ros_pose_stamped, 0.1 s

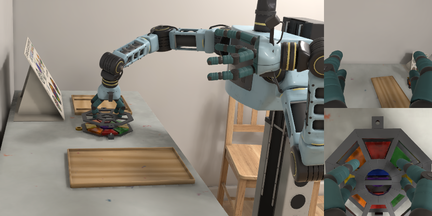R 498 -310 59, 0 -34 -94, -100 0 0, 60, tips 19 -38 131, 19 38 131, -19 47 131, -19 -46 131. L 371 425 427, 89 -46 -7, -41 -85 34, 112, tips 19 66 131, 19 -66 131, -19 -66 131, -19 66 131. Base. Camera 741 1346 585, -26 -92 -28, -97 25 7
right_pose: {position: {x: 0.4977, y: -0.3105, z: 0.0595}, orientation: {x: 0.696, y: -0.697, z: 0.122, w: 0.123}}
right_gripper: {position: 0.0597}
right_thumb: {thumb_x: 0.0185, thumb_y: -0.0378, thumb_z: 0.1312}
right_index: {index_x: 0.0186, index_y: 0.0381, index_z: 0.1314}
right_middle: {middle_x: -0.0186, middle_y: 0.0467, middle_z: 0.1308}
right_ring: {ring_x: -0.0186, ring_y: -0.0465, ring_z: 0.1311}
left_pose: {position: {x: 0.3710, y: 0.4246, z: 0.4267}, orientation: {x: 0.730, y: -0.046, z: 0.625, w: 0.273}}
left_gripper: {position: 0.1117}
left_thumb: {thumb_x: 0.0186, thumb_y: 0.0661, thumb_z: 0.1310}
left_index: {index_x: 0.0186, index_y: -0.0661, index_z: 0.1310}
left_middle: {middle_x: -0.0186, middle_y: -0.0661, middle_z: 0.1310}
left_ring: {ring_x: -0.0186, ring_y: 0.0662, ring_z: 0.1310}
base: {forward: 0.0000, left: 0.0000, turn_left: 0.000}

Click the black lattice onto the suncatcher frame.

right_pose: {position: {x: 0.4979, y: -0.3109, z: 0.0563}, orientation: {x: 0.696, y: -0.697, z: 0.121, w: 0.122}}
right_gripper: {position: 0.0596}
right_thumb: {thumb_x: 0.0185, thumb_y: -0.0377, thumb_z: 0.1313}
right_index: {index_x: 0.0186, index_y: 0.0385, index_z: 0.1317}
right_middle: {middle_x: -0.0186, middle_y: -0.0023, middle_z: 0.1188}
right_ring: {ring_x: -0.0186, ring_y: 0.0022, ring_z: 0.1198}
left_pose: {position: {x: 0.3711, y: 0.4247, z: 0.4267}, orientation: {x: 0.731, y: -0.046, z: 0.624, w: 0.273}}
